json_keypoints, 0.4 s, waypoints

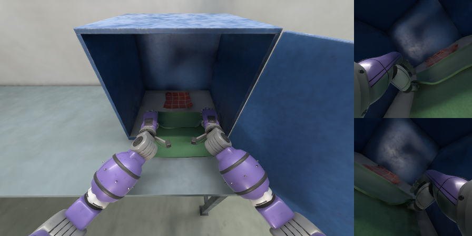R 608 -138 865, 64 -3 -77, 77 -4 64, 26, tips 15 26 124, 21 67 125, 4 67 125, -13 68 121. L 594 110 864, 64 4 -77, -76 -5 -64, 27, tips 15 -26 124, 21 -68 125, 4 -68 125, -12 -67 121. Base. Head 0 45. Camera 171 0 1306, 71 0 -71, 0 -100 0
{"right": {"points": [531.4, -134.9, 957.1, 590.4, -137.5, 850.1, 626.0, -139.2, 879.8], "thumb": [14.9, 26.0, 124.0], "index": [21.0, 67.4, 124.9], "middle": [3.8, 67.2, 125.1], "ring": [-12.9, 67.7, 121.3]}, "left": {"points": [516.7, 105.3, 956.2, 575.9, 109.0, 849.3, 611.6, 111.4, 879.4], "thumb": [14.8, -26.1, 124.1], "index": [20.8, -67.7, 125.0], "middle": [3.8, -68.0, 125.3], "ring": [-12.4, -67.2, 121.4]}, "base": [0.0, 0.0, 0.000], "head": [-0.001, 0.784]}

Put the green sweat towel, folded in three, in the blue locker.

{"right": {"points": [527.7, -133.3, 961.2, 585.3, -136.4, 853.5, 620.5, -138.3, 881.9], "thumb": [14.9, 26.8, 123.9], "index": [21.3, 67.0, 124.8], "middle": [3.8, 66.7, 124.9], "ring": [-12.9, 67.8, 121.3]}, "left": {"points": [513.1, 104.7, 960.3, 570.9, 108.9, 852.8, 606.1, 111.6, 881.5], "thumb": [14.9, -26.8, 124.2], "index": [20.9, -66.6, 125.4], "middle": [3.8, -67.4, 125.4], "ring": [-12.3, -67.3, 121.4]}}
